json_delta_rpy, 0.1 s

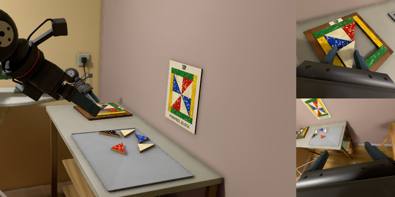R 466 -567 373, 74 32 -60, 31 -94 -12, 110. L 859 557 44, 57 -48 -67, -65 -76 0, 52. Base. Camera 311 -1188 540, 44 87 -24, 90 -44 7

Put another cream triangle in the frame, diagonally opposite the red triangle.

{"left": {"position": {"x": 0.1, "y": 0.4, "z": -3.1}, "grip": 0.38}}
